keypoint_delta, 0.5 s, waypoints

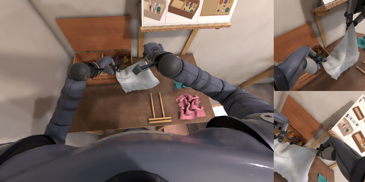R 48 439 370, -8 94 32, -25 -33 91, 0, tips 16 45 125, 25 50 126, 6 50 125, -10 42 56, -22 41 51. L -116 514 351, 34 93 9, -12 14 -98, 0, tips 15 -39 122, 24 -46 124, 6 -44 124, -10 -43 56, -22 -42 51. Base. Head -6 66. Camera 782, 0 91 41, 100 0 0

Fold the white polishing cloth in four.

R497474478498491530501486528t506548469i491476487m498479485r500500500l500500500 L505555506565463474565466474t507463477i492520488m497518486r500500500l501501500 B500500500
